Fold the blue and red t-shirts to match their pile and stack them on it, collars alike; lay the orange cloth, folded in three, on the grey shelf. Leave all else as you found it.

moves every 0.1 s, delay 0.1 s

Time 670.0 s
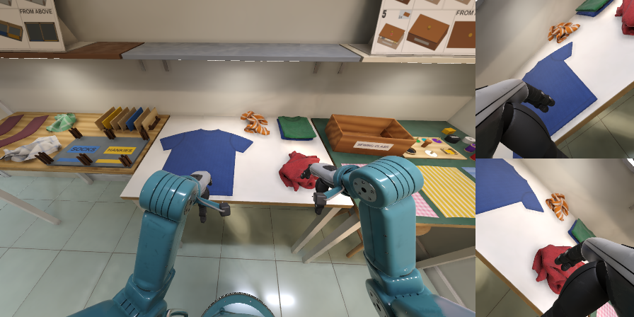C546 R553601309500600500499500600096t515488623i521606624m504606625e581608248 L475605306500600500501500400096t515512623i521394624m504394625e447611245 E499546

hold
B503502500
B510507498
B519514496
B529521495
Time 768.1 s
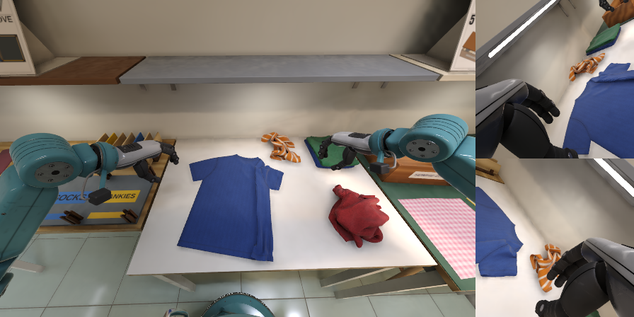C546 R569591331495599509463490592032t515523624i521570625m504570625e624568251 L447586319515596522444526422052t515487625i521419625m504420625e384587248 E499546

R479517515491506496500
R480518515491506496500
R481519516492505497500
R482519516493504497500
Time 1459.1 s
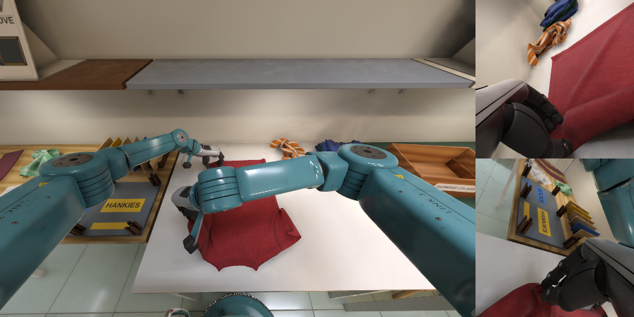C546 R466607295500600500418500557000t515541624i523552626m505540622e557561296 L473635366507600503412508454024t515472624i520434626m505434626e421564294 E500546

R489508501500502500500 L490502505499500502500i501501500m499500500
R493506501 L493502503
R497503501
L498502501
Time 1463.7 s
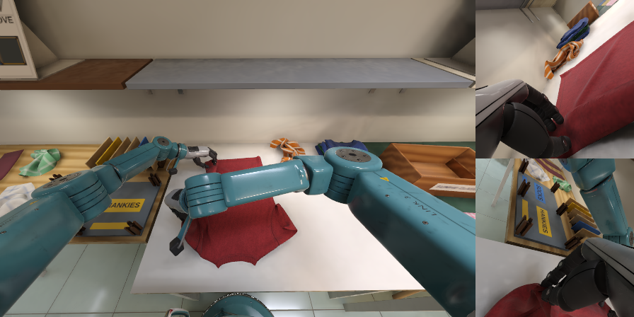C546 R461610296500600500420500559000t515541624i523552626m505540622e553563295 L467634367533593515415537462019t515469624i521435625m504435625e417573289 E500546

R493505500500502500500 L488500497500505499500
R491506500500502500500 L488500497500504500500
R490507500500502500500 L487500498499503501500
R490508500500503500500 L487500498499503502500
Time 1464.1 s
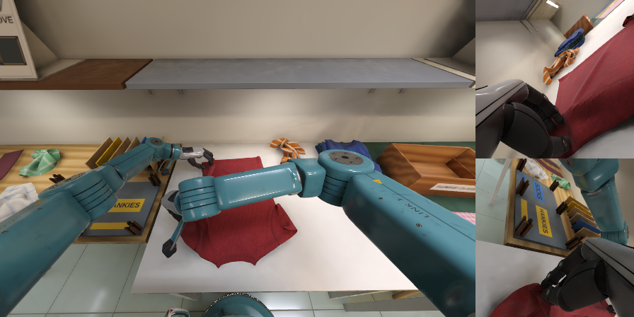C546 R458612296500600500421500562000t515541624i523552626m505540622e549565294 L462634365536593513413538469019t515469624i521435625m504435625e419572290 E500546

R491508501 L489500498499503503500
R491508501500502500500e491510494 L490500498499502504500
R492506500e493512493 L492500499498501504500
R495504500501501501500e495511494 L494500499499500503500
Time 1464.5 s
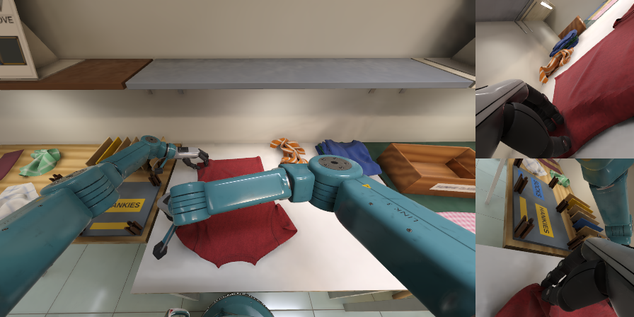C546 R454616296501600499423501564000t515541624i523552626m505540622e545569292 L457634365532594511410533471019t515469624i521435625m504435625e420571291 E500546

R497503501
L499501500500500501500t500504500i500499500m500499500
R500500500
L500500500
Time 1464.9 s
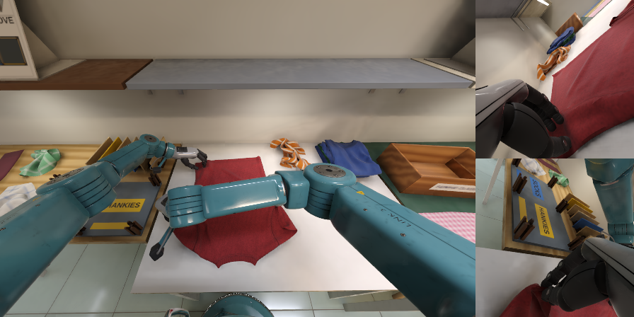C546 R453617296500600500424499565000t515541624i523552626m505540622e545570291 L456634365530595510410531471021t515470624i521434625m504435625e419571291 E500546

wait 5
Lt500501501
hold
hold
hold
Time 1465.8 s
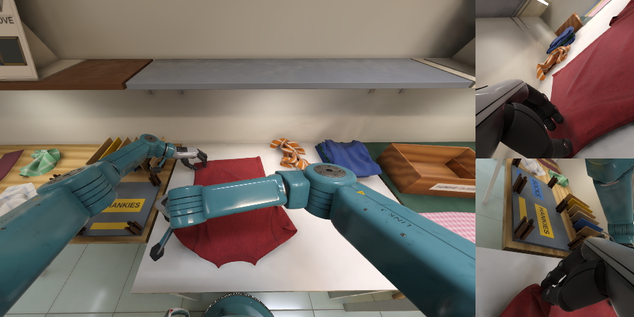C546 R453617296500600500424499565000t515541624i523552626m505540622e545570291 L456634365530595510410531471024t515473624i521434625m504434625e419571291 E500546

hold
hold
hold
hold
hold
hold
hold
hold
Lt500502500
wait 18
Lt501501500
hold
hold
hold
hold
hold
Lt500501500
hold
hold
hold
hold
Lt500501501
hold
Lt499501501
hold
hold
hold
hold
hold
hold
Lt500501499
hold
hold
R496502500
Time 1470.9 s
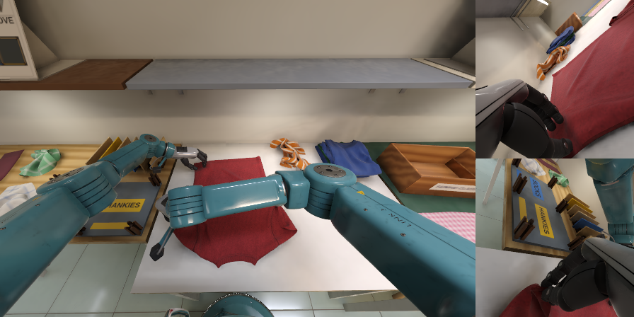C546 R453617296500600500424499565000t515541624i523552626m505540622e545570291 L456634365529595510410531471024t515473624i521434625m504434625e419571291 E500546

R492503499
R487505499499499499500
R484506500
R483507500500499500500 Lt500501501
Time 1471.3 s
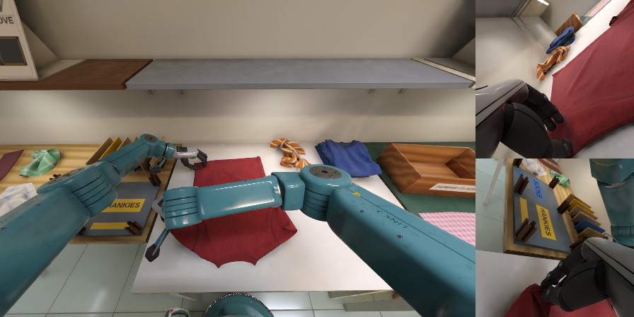C546 R449619296500600500423501564000t515541624i523552626m505540622e540571290 L456634365530595510410531471024t515473624i521434625m504434625e419571291 E500546

R484507499501498501500
R484506500
R483506500500499500500
R482506500500498500500e484505491
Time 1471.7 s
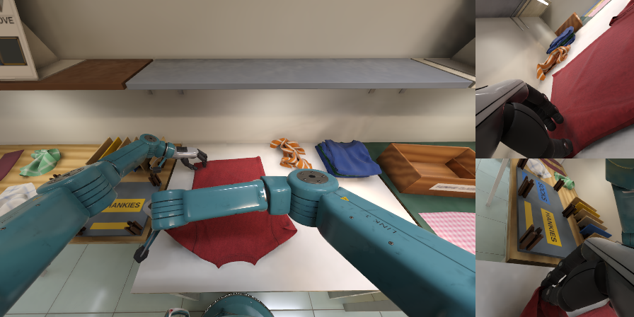C546 R442621296500600500422500562000t515541624i523552626m505540622e533572287 L456634365529595510410531471024t515473625i521434625m504434625e418571291 E500546

R483507500e485509488
R484507500500498501500e486507489 Lt499500500
R484506500e486503491
R487505500500499500500
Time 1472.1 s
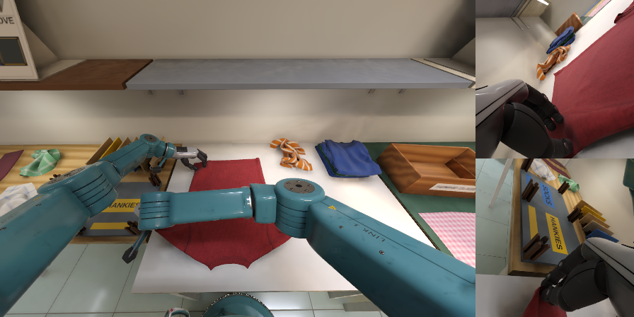C546 R434625296500600500420500560000t515541624i523552626m505540622e526574283 L456634365529595510410531471024t515473625i521434625m504434625e419571291 E500546

R491504500500499500500
R496502500 Lt500501500
hold
hold
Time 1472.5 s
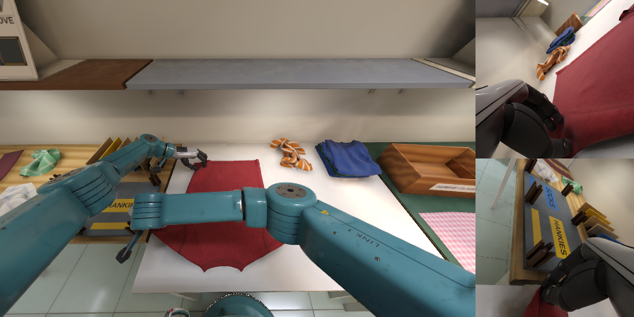C546 R431626296500600500419500559000t515541624i523552626m505540622e524574282 L456634365529595510410531471024t515473624i521434625m504434625e419571291 E500546

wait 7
Lt501501500
hold
hold
R502499500 L501501500499500502500
R506497499 L502501501498500505500
R510496499500501500500 L503501501497500507500
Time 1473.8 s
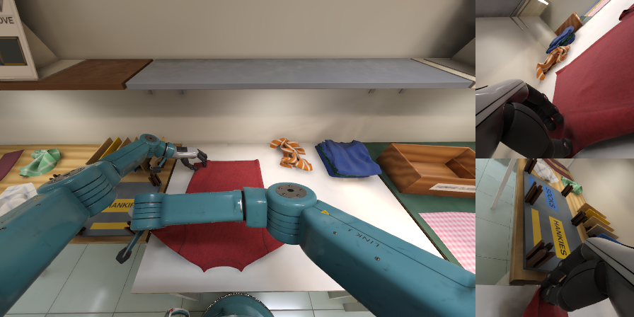C546 R432625296500600500420500559000t515541624i523552626m505540622e526574282 L456634365527596509409529471024t515472624i521434625m504434625e419570291 E500546

R512496500 L503501501497500509500t500501501
R512496500500501500500 L503501501497500510500
R513496500500502500500 L503502501497500510500
R513496500 L503502501497500510500
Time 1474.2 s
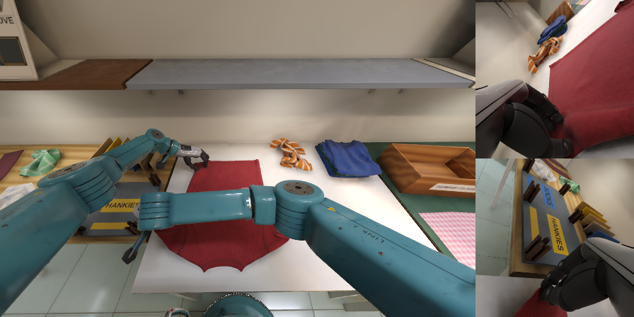C546 R437624296500600500420500561000t515541624i523552626m505540622e531575284 L457635365514599505406515470024t515473625i521434625m504434625e421567293 E500546

R512496501 L502502501497500510500
R510497501500501500500 L501502501497500507500
R507498500 L501501500498500505500
Lt500501499
